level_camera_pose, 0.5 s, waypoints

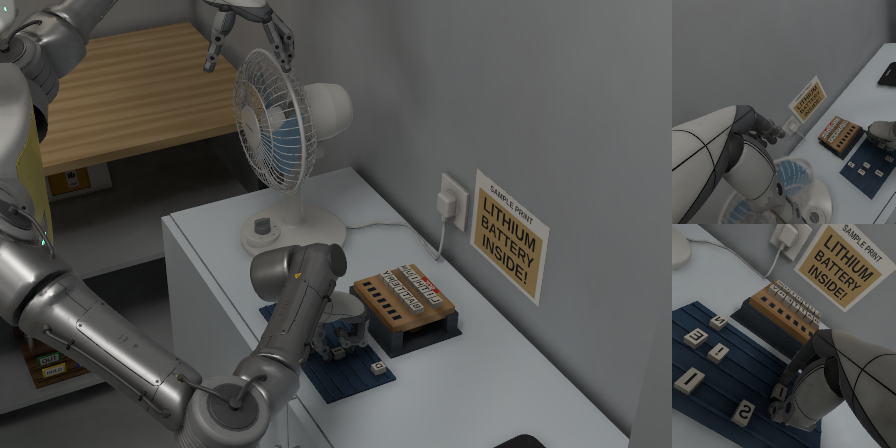R 14 1166 1360, 0 100 0, 89 0 46, 14, tips 15 29 134, 16 72 136, 7 47 80, -11 44 71. L -136 742 1562, 0 100 0, -99 0 -16, 104, tips 9 10 133, 25 -112 135, 6 -113 135, -11 -113 131. Base. Camera 1990, 0 56 83, 100 -1 0
R503792590500600500589500546014t500500500i500500500m500500500r500500500 L466686640500600500401500484104t500500500i500500500m500500500r500500500 B500500500

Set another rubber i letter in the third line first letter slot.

R503791590500600500589500546000t501507500i501489500
